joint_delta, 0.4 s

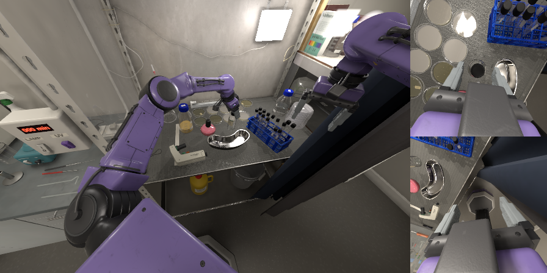R joints 139 -9 25 50 25 -109 59, 584 -57 330, 0 0 -100, 0 -100 0, 94. L joints 114 22 33 53 -16 -56 -10, 729 257 130, 37 -21 -91, -50 -86 0, 66. Torso joints 701. Camera 116 44 616, 56 37 -74, 56 -83 0

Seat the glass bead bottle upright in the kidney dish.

L500500500499500500500460
